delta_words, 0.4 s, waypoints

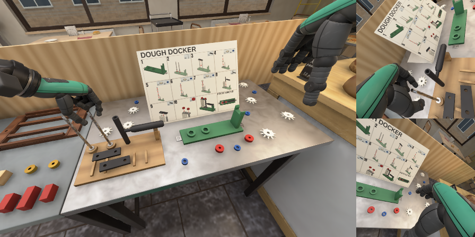R 210 122 224, 0 100 0, 14 0 99, 96, tips 15 -12 123, 21 106 124, 4 106 125, -13 107 122, -28 104 102. L -266 247 277, 0 100 0, -54 0 -84, 17, tips 15 -25 124, 15 -69 126, 6 -44 74, -10 -41 66, -21 -39 60. Base. Head 8 28. Camera 410, -3 69 72, 100 4 0

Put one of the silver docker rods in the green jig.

R right 0 L down 1 tipaway 0 close 6t500495500i500507499m500500500r500500500l500500500
